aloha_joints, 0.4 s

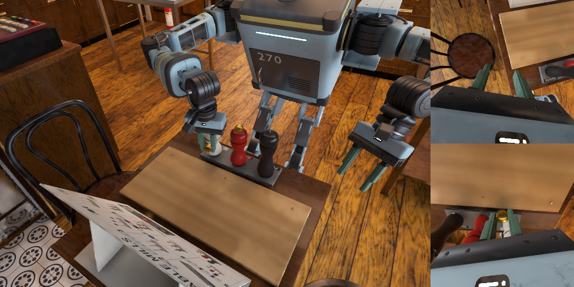R joints 111 20 -85 90 83 -92 52, 526 -62 882, 0 0 -100, 30 -95 0, 24. L joints 119 77 -89 121 -98 64 -160, 503 337 946, 43 -21 -88, -43 -90 0, 50. Torso joints 388. Base. Camera 1007 301 1430, -61 -43 -66, -54 84 -5
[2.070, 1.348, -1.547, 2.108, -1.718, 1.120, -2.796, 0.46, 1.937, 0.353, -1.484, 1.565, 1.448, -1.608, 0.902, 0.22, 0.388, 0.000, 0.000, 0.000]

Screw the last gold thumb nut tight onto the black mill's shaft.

[2.071, 1.348, -1.547, 2.108, -1.718, 1.121, -2.796, 0.46, 1.997, 0.283, -1.448, 1.566, 1.511, -1.677, 0.222, 0.01, 0.388, 0.000, 0.000, 0.000]
